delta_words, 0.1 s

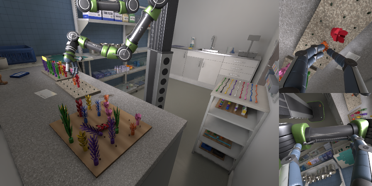R -243 -226 1255, 0 100 0, -91 0 -42, 126, tips 0 -75 146, 12 74 147, -12 74 147. L -440 314 858, 0 100 0, -18 0 -98, 6, tips 0 12 146, 12 -10 147, -12 -12 147. Base. Camera 1324, 3 45 89, 100 -6 0

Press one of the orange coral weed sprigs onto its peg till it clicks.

R right 0 L down 4 close 6t500495500i500506500m500506500 B500500500
